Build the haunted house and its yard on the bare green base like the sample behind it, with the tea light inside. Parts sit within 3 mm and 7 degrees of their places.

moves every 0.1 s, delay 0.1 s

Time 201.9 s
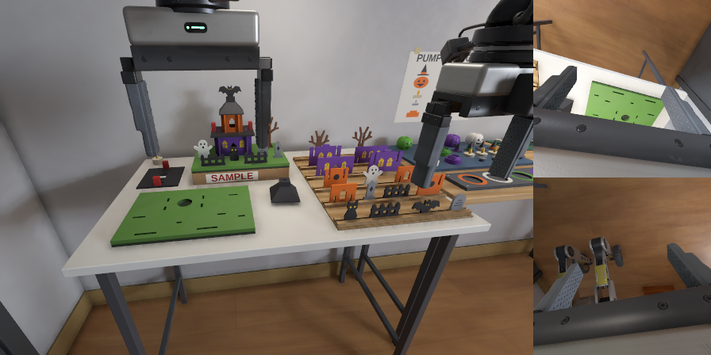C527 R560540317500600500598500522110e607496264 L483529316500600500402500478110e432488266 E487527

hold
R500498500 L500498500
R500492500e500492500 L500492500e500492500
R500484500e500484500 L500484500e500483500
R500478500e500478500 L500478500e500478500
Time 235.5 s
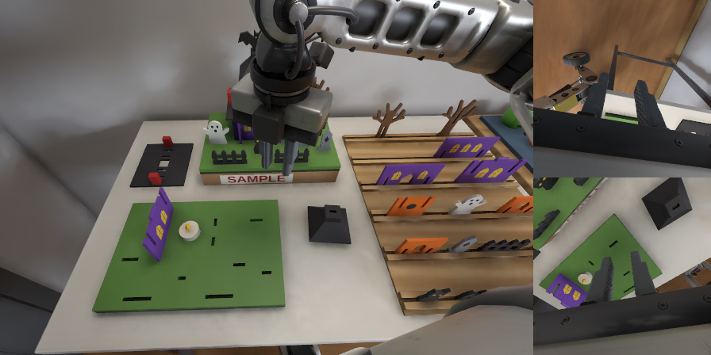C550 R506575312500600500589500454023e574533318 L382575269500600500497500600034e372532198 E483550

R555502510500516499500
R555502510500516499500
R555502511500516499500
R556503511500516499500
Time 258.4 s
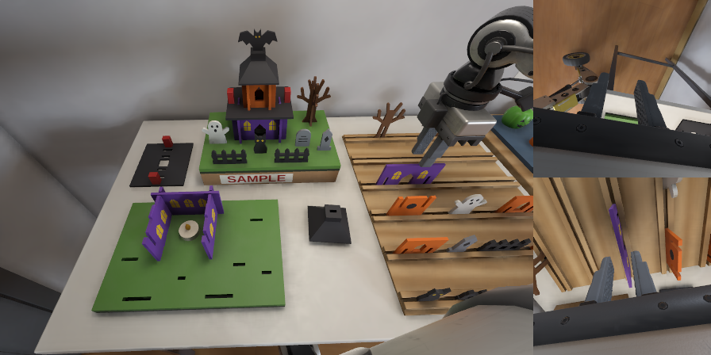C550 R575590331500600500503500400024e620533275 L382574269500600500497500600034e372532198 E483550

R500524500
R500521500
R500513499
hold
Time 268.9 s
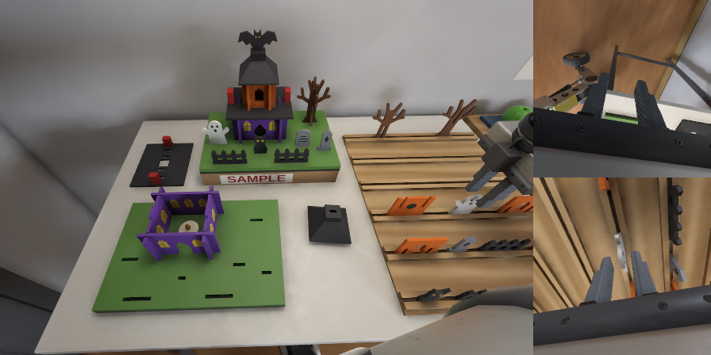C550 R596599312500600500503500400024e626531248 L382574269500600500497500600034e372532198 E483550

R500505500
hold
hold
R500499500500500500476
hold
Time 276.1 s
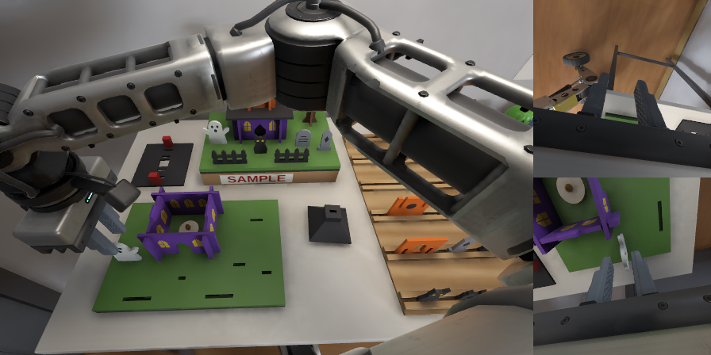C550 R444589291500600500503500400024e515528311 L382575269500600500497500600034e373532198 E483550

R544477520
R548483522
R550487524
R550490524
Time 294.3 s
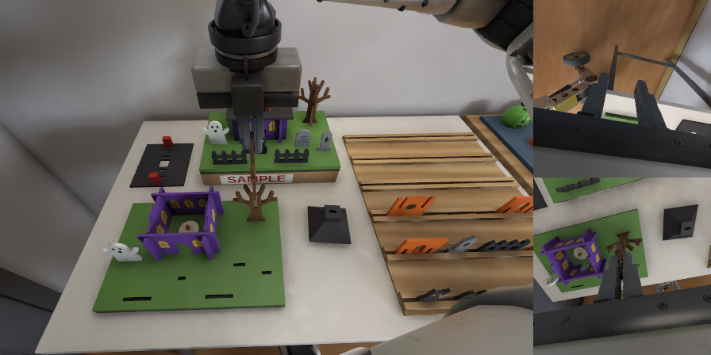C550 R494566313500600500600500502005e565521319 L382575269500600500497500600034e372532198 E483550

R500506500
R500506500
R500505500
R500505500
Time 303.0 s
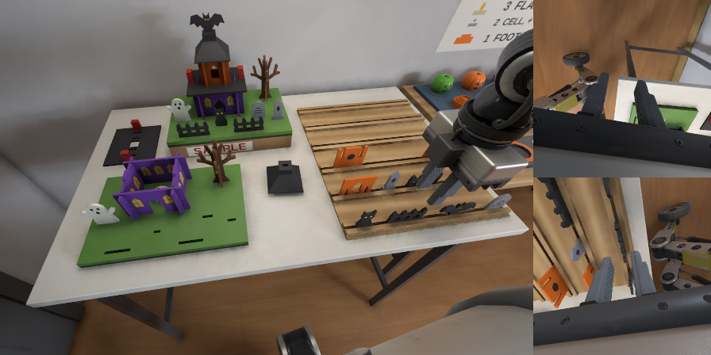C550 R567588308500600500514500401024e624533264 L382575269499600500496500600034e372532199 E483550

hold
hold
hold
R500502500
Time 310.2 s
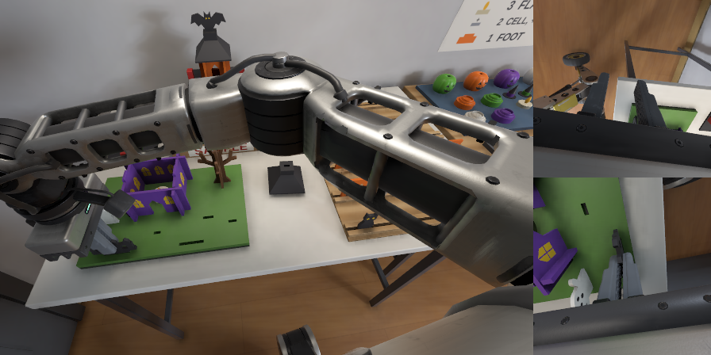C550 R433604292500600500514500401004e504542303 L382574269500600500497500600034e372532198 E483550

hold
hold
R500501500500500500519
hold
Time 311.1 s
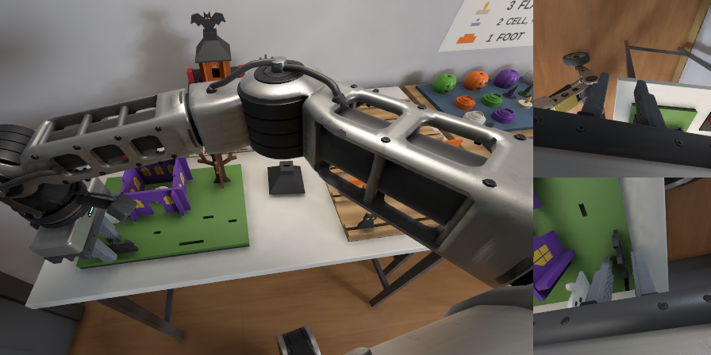C550 R433606292500600500514500401023e504542303 L382574269500600500497500600034e372532198 E483550

R506474501
R520471503
R534475504
R544482506
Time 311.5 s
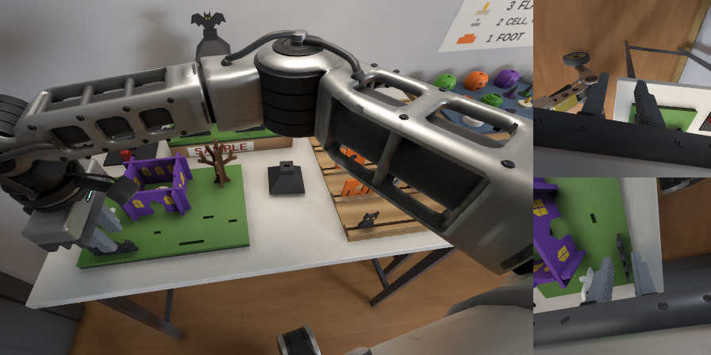C550 R441595293499600500514500401023e511536309 L382574269500600500497500600034e373532198 E483550

R549488506
R552493506
R553495505
R552496505
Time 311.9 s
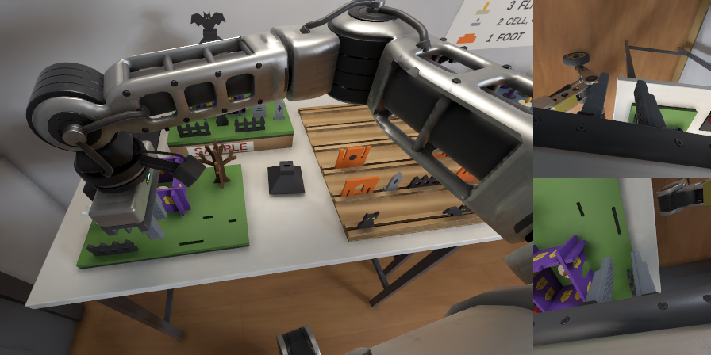C550 R460591295499600501514501401023e526534317 L382574269500600500497500600034e372532198 E483550

R552497506
R552497506
R552497506
R552497506
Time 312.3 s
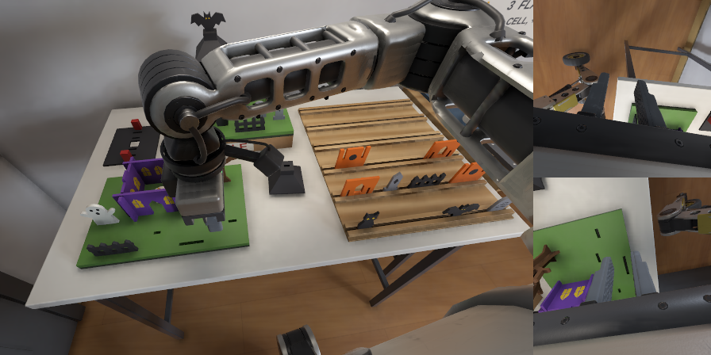C550 R485589298499600500514500401023e553533321 L382574269500600500497500600034e372532198 E483550

R552497506
R552497506
R552497506
R552497506e557497478
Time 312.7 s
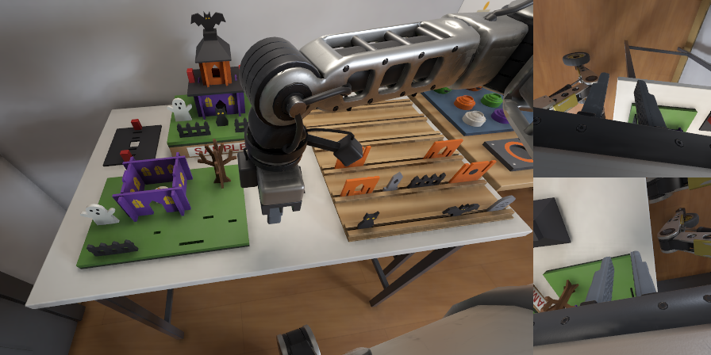C550 R507588300499600500514500401023e578533316 L382574269500600500497500600034e372532198 E483550

R552497506e556496471
R552498506e553498466
R552499505e551499459
R551502506
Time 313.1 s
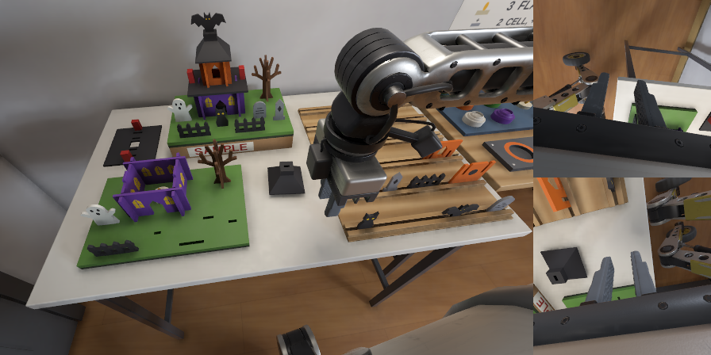C550 R530587303499600500514500401023e602532301 L382575269500600500497500600034e372532198 E483550

R548507505
R537513504
R523517502
R510512502500500499500
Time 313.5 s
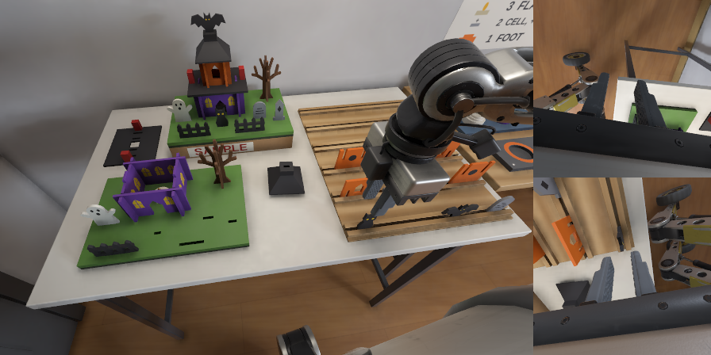C550 R545591304499600500514500401023e614533287 L382575269500600500497500600034e372532198 E483550

R503504501
hold
R500500500
R500502500
R499511500
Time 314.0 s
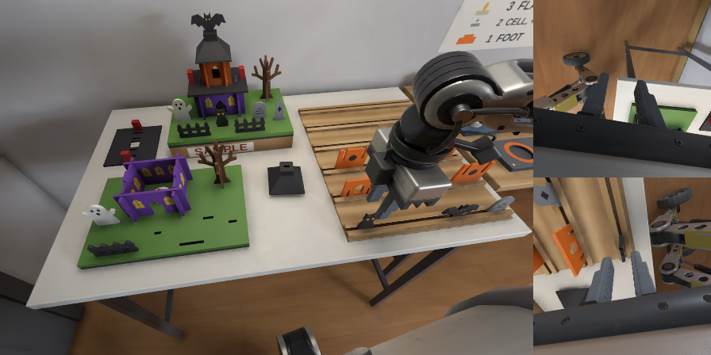C550 R547593305500600500514500401023e616534285 L382575269500600500497500600034e372532198 E483550

R499520500
R500524500
R500522500
R500513500
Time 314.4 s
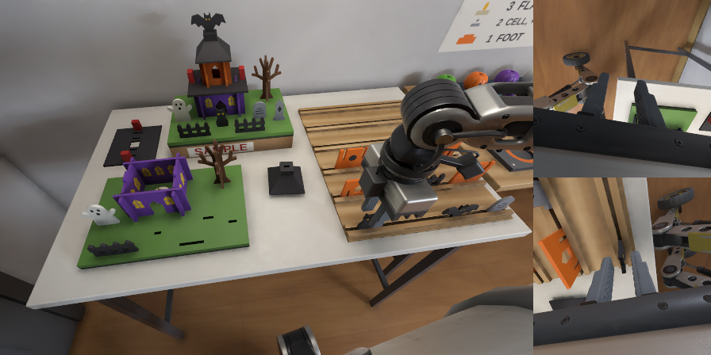C550 R546603305500600500514500401023e615536286 L382575269500600500497500600034e372532198 E483550

hold
R500500500
R500500500500500500476
hold
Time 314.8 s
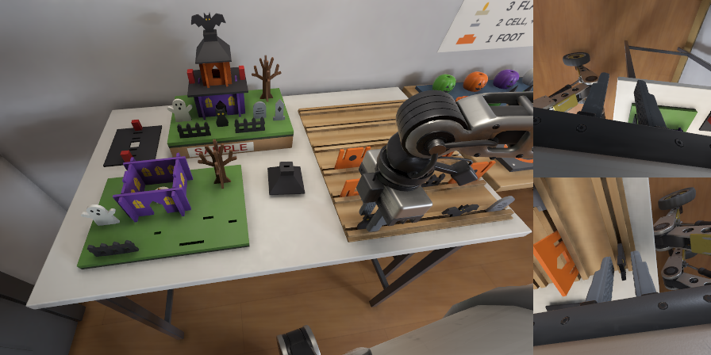C550 R546604304500600500514500401007e615537286 L382575269500600500497500600034e372532198 E483550

hold
hold
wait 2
R499490500
R495480500
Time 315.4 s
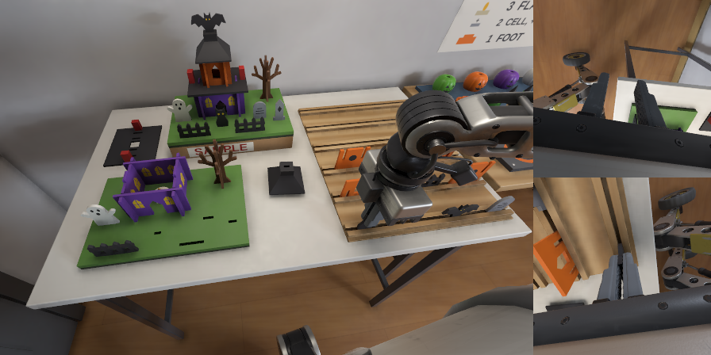C550 R546603304500600500514500401005e615537286 L382575269500600500497500600034e372532198 E483550

R479477500
R462479499e472496539
R451485499e459497548
R447492498e449498548
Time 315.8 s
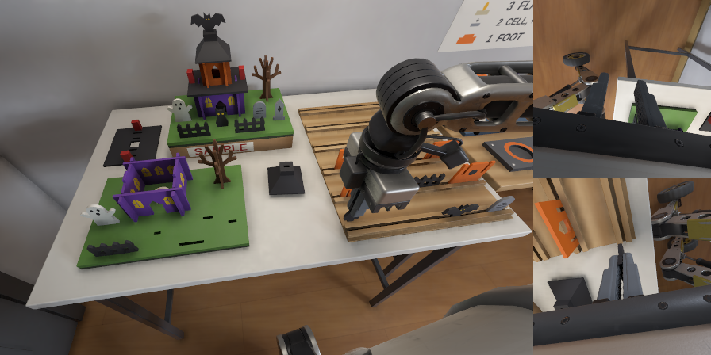C550 R532593304500600500514500401005e604535300 L382575269500600500497500600034e373532198 E483550

R445496498
R444498498
R443499498
R444500498
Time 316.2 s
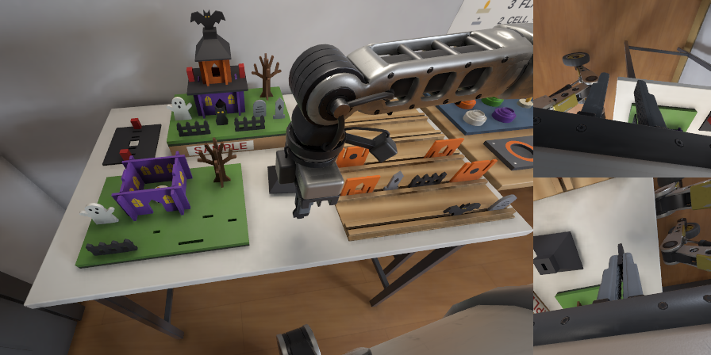C550 R508591304501600500514500401005e579534316 L382574269499600500497500600034e372531198 E483550

R444499498
R444499498
R444499498
R445499498
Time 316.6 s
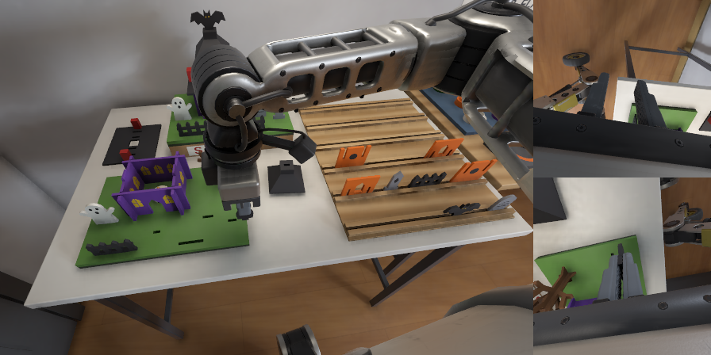C550 R484591303501600500514500401005e553535321 L382574269499600500497500600034e372531198 E483550

R445500498
R445501499
R445504499
R447509499
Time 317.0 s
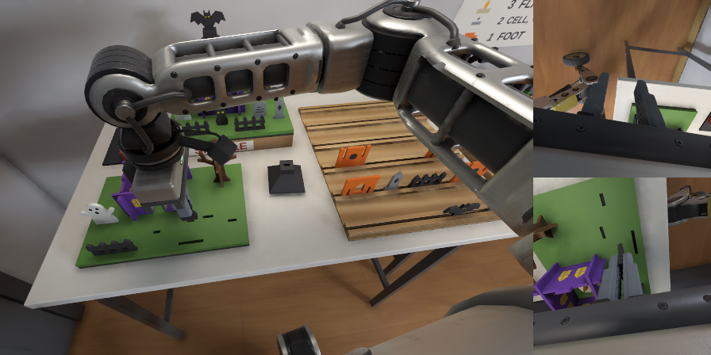C550 R463591302501600500514499401005e535535320 L382574269499600500497500600034e372531198 E483550

R460516500
R475519501
R488513501
R497505501
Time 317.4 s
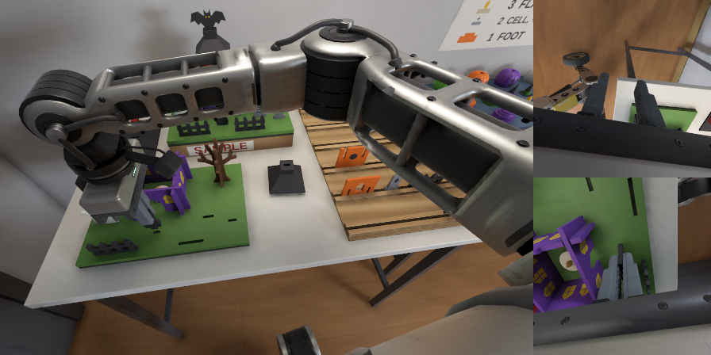C550 R448597301501600500514500401005e518538313 L382574269499600500497500600034e372531198 E483550

R500501501
hold
hold
R501502500
R501504500
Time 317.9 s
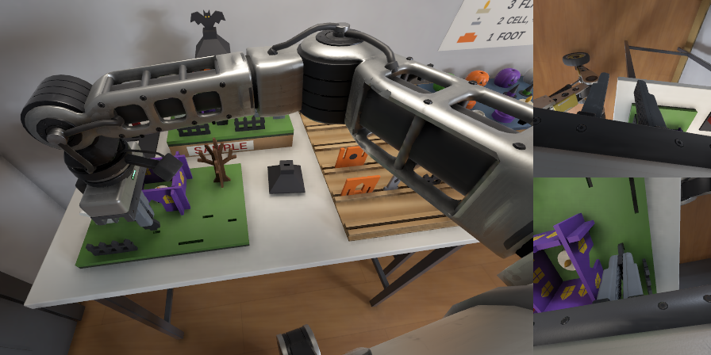C550 R447598302500600500514500401005e518539313 L382574269500600500497500600034e372531198 E483550

R500506500
R500506500
R500506500
R500506501
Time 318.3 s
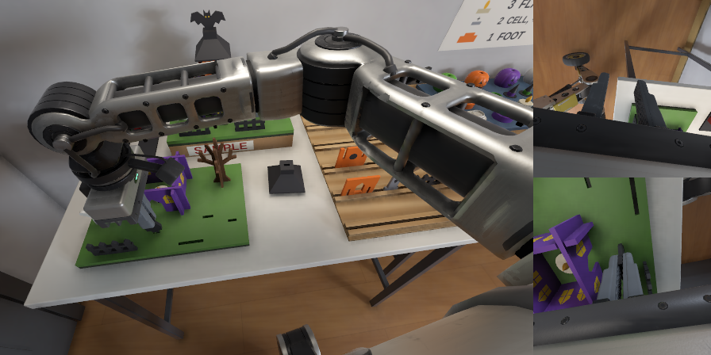C550 R448600302500600500514500401005e519540313 L382574269500600500497500600034e372531198 E483550

R500506501
R500504500
R500502500
hold
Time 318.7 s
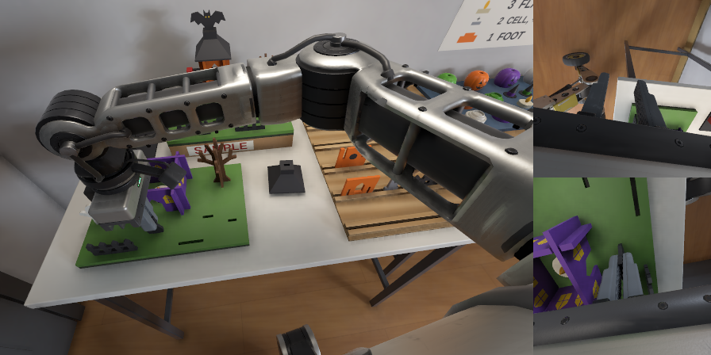C550 R448602302500600500514500401005e518541313 L382574269500600500497500600034e372531198 E483550

hold
R500501500500500500519
hold
hold
hold
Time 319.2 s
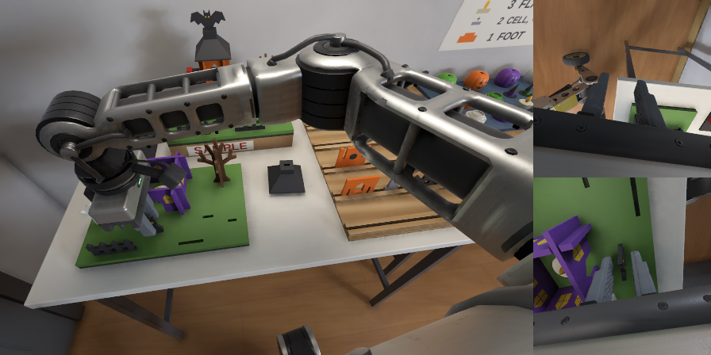C550 R448602302500600500514500401024e518541313 L382574269500600500497500600034e372531198 E483550

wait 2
R501486500
R503472501
R510465501
R518466501
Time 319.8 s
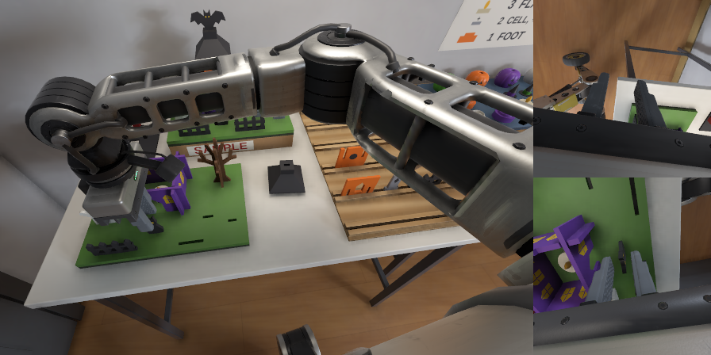C550 R448596302500600500514500401024e519538314 L382574269500600500497500600034e372531198 E483550

R528470503
R538474503
R546479503
R550484504
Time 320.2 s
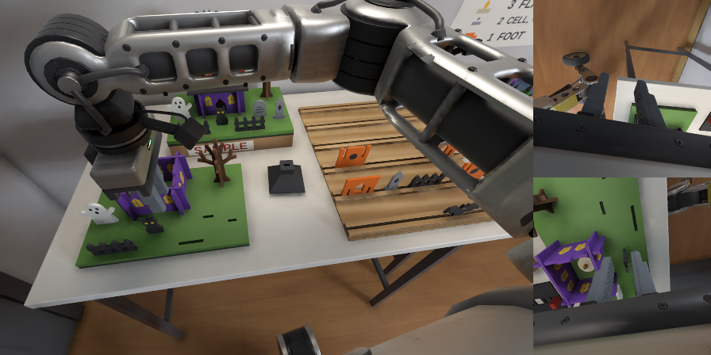C550 R462582303500600500514500401024e535530319 L382574269500600500497500600034e372531198 E483550

R552489504
R553493505
R554496504
R554498504e556498495
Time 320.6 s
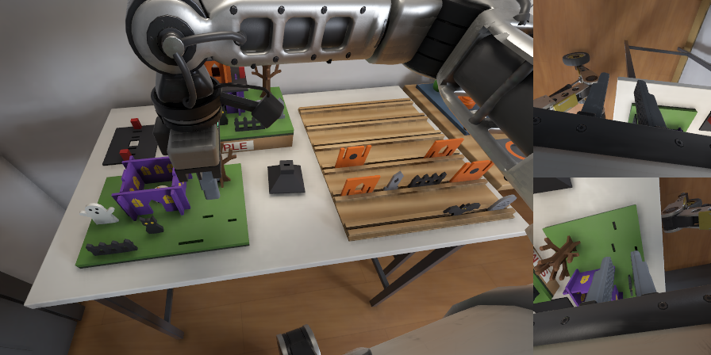C550 R485577305500600500514500401024e558529321 L382574269500600500497500600034e372531198 E483550

R554499504
R554501504
R554503504
R554503504
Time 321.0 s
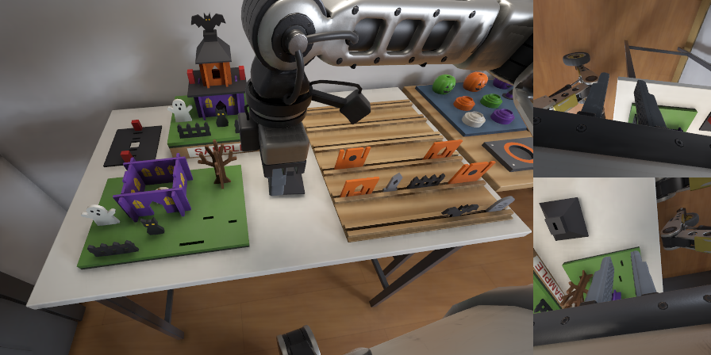C550 R505578306500600500514500401024e576530317 L382575269500600500497500600034e372532198 E483550

R554503504
R554504505
R554505505
R553505504
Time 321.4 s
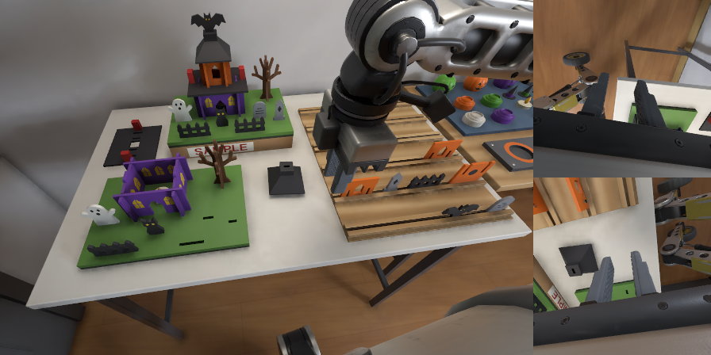C550 R529579308500600500514500401024e600532303 L382575269500600500497500600034e372532198 E483550

R553505504
R554505504
R554504504
R554505504
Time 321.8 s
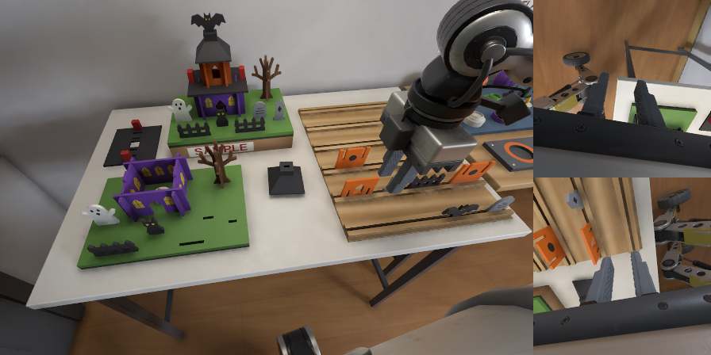C550 R555582310500600500514500401024e621532275 L382575269500600500497500600034e372532198 E483550

R553505505
R553505504e511500457
R553505504e507502462
R554505504
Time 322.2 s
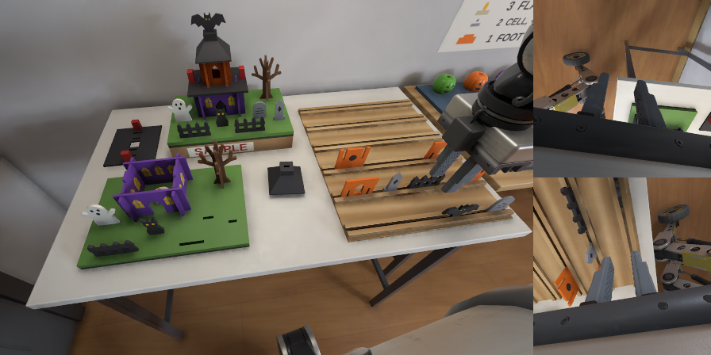C550 R578584311500600500514500401024e626532255 L382575269500600500497500600034e372531198 E483550

R554505505
R553506504
R552510504
R549514504e500500489
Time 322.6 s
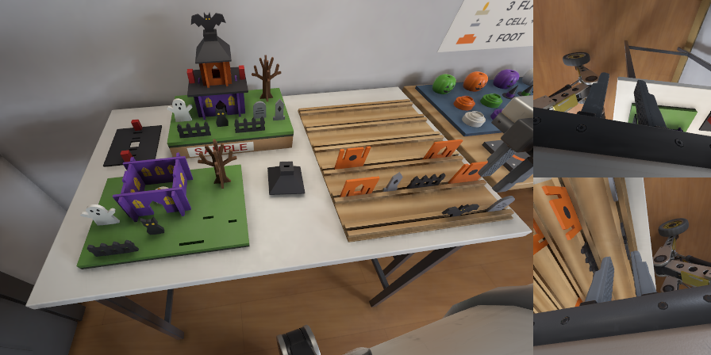C550 R601586313500600500514500401024e626530245 L382575269500600500497500600034e372532198 E483550

R537519503e500503495
R523521502
R510513501
R502504501
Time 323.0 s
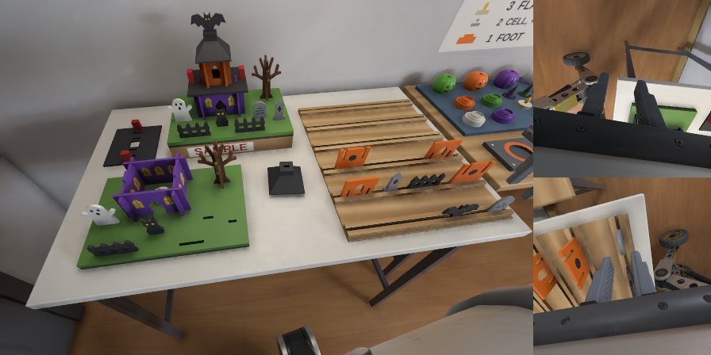C550 R615594314500600500514500401024e626531244 L382575269500600500497500600034e372532198 E483550

hold
hold
R499508500
R499516500
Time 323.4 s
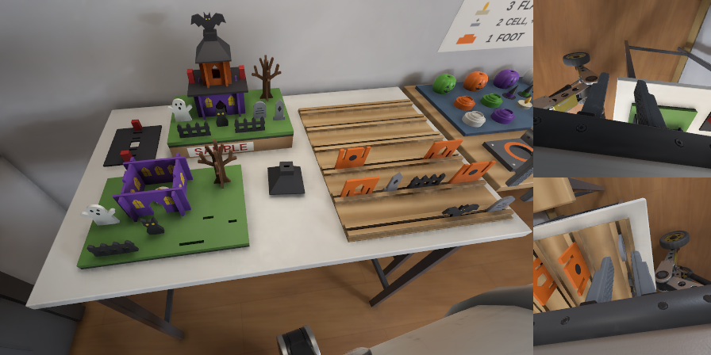C550 R615595314500600500514500401024e626531244 L382575269500600500497500600034e372532198 E483550

R500519500
R500516500
R500509500
hold
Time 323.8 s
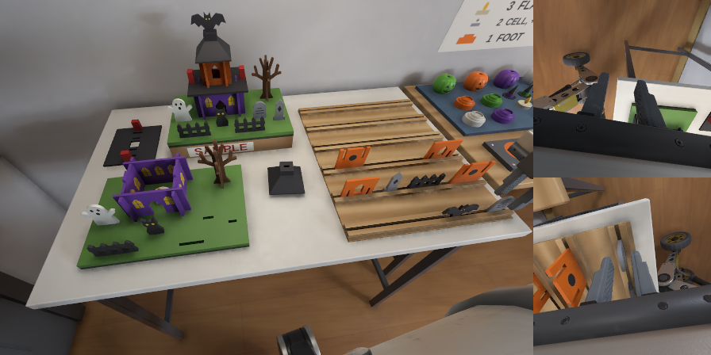C550 R615602314500600500514500401024e626531245 L382575269500600500497500600034e372532198 E483550

hold
R499500500500500500476
hold
R500500500
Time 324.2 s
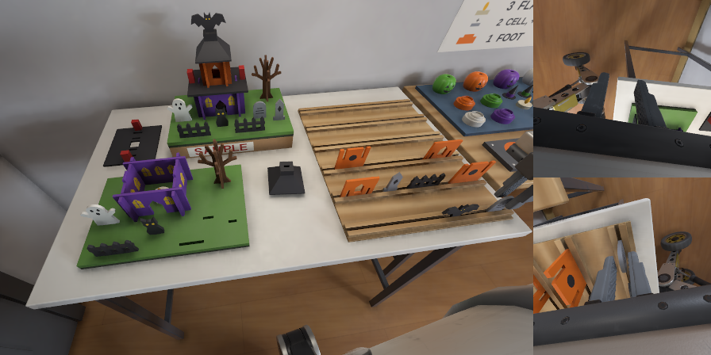C550 R615602314500600500514500401004e626531245 L382575269500600500497500600034e372532198 E483550

hold
hold
hold
R500491500
R498480500
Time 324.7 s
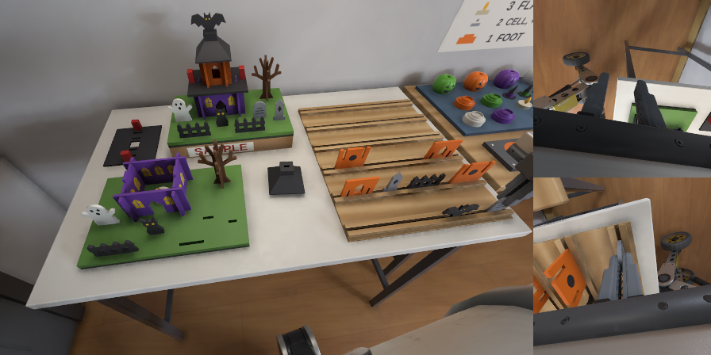C550 R615602314500600500514500401004e626531245 L382575269500600500497500600034e372532198 E483550

R490472499
R481470499e500502499
R468473499e500503505
R457478499e500503512
